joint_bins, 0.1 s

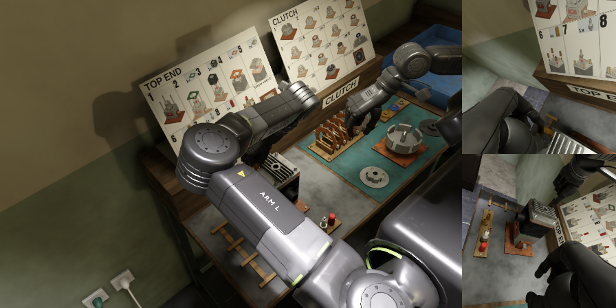R joints 84 80 -81 128 100 -57 -15, 341 -232 1090, 0 0 -100, 49 87 0, 13, tips 16 27 124, 16 66 126, 6 44 74, -10 40 66, -21 39 59. L joints 105 8 -106 94 80 -103 138, 460 39 1086, 0 0 -100, -57 -82 0, 2, tips 15 -35 125, 15 -60 126, 7 -44 74, -10 -40 66, -22 -39 59. Torso joints 393. Base. Camera -42 435 1787, 58 -37 -72, -62 -78 -10

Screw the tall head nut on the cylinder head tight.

128 128 128 128 128 128 128 33 128 128 128 128 128 128 128 128 128 128 128 128 128 128 128 129 134 128 138 119 137 112 0 129 126 127 130 137 126 128 128 127 128 128 128 128 128 128 128 128 128 128
